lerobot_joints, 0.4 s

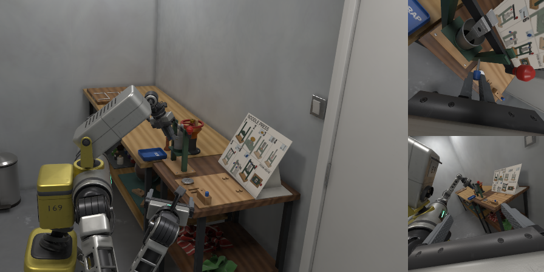R joints 7 50 48 124 -40 86 -17, 275 -269 1110, 25 97 -7, 95 -26 -15, 110. L joints 54 90 -24 102 -88 91 60, 414 474 1018, 47 -3 -88, 65 -66 37, 14. Torso joints 296. Base. Camera 41 -1432 1746, 25 91 -34, 97 -24 7
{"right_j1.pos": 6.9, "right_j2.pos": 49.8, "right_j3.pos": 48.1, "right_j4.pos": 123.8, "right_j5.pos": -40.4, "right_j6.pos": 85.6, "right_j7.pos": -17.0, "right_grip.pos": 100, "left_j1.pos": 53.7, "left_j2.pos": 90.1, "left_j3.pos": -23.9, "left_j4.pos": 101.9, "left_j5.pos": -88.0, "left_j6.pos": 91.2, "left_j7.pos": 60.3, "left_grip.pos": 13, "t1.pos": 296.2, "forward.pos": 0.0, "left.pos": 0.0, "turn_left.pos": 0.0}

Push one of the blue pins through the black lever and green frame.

{"right_j1.pos": 7.1, "right_j2.pos": 50.0, "right_j3.pos": 47.9, "right_j4.pos": 123.8, "right_j5.pos": -40.4, "right_j6.pos": 85.5, "right_j7.pos": -16.9, "right_grip.pos": 100, "left_j1.pos": 59.3, "left_j2.pos": 111.0, "left_j3.pos": -42.3, "left_j4.pos": 100.1, "left_j5.pos": -80.1, "left_j6.pos": 66.2, "left_j7.pos": 15.2, "left_grip.pos": 0, "t1.pos": 295.0, "forward.pos": 0.0, "left.pos": 0.0, "turn_left.pos": 0.0}
